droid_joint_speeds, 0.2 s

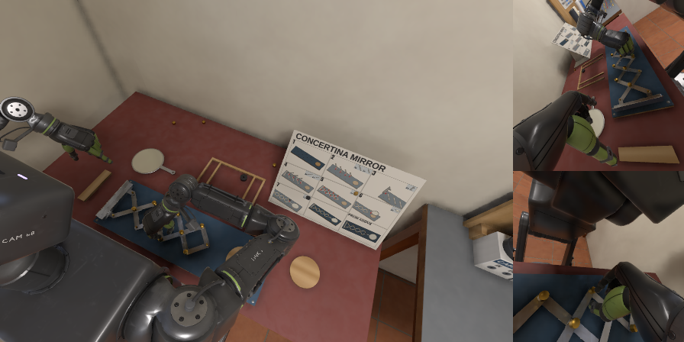R joints 59 20 -84 117 93 -73 -53, 200 42 54, -4 4 -100, -81 58 6, 8, tips 15 29 125, 15 62 126, 7 43 74, -10 40 66, -21 39 59. L joints 87 104 -89 121 121 -66 -59, 293 359 160, 1 0 -100, -35 94 -1, 70, tips 15 10 124, 16 -105 124, 6 -43 79, -10 -40 66, -22 -39 60. Torso joints 454. Base. Camera 77 -300 838, 52 18 -84, 41 -91 6

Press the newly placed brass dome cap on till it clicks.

[0.00, 0.00, 0.00, 0.00, 0.00, 0.00, 0.00, 0.87, 0.000, 0.000, 0.000, 0.000, 0.007, -0.003, 0.000, 0.000, 0.000, 0.000, 0.000, 0.000, 0.000, 0.000, 0.000, 0.00, 0.00, 0.00, 0.00, 0.00, 0.00, 0.00, 0.25, 0.000, 0.000, 0.000, -0.005, 0.003, 0.000, -0.001, -0.002, -0.017, 0.000, 0.000, 0.000, 0.000, 0.000, 0.000, 0.000, 0.000, 0.000, 0.00]
